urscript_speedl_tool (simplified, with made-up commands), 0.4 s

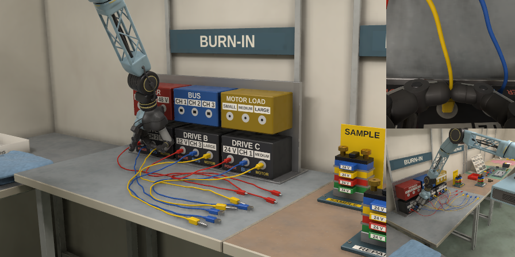R -140 436 1759, 12 94 31, -79 -10 60, 0, tips 0 -12 157, 30 105 172, 0 9 159, -30 101 174. Camera 1330, -1 20 98, 100 3 0

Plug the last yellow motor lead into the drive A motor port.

speedl(in_tool([0.023, 0.001, -0.019, 0.00, 0.00, 0.00]), a=5)
rq_move(221)
set_thumb([0.000, -0.069, 0.031])
set_index([0.000, 0.033, -0.025])
set_middle([0.000, 0.098, 0.049])
set_ring([0.000, 0.053, -0.037])
